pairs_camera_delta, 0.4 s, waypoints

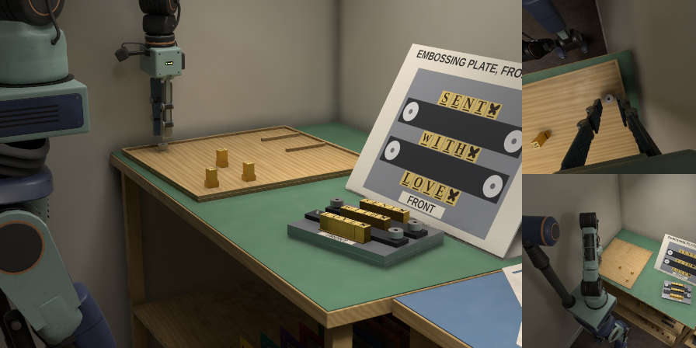R -217 -101 1909, -1 95 32, -48 -28 83, 33. Base. Camera 498, -2 -96 -28

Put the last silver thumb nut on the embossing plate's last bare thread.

position x=+1 y=+27 z=+8 rotation rx=+0.0 ry=+0.1 rz=+0.0 | base forward=+0 left=+0 turn_left=+0.0
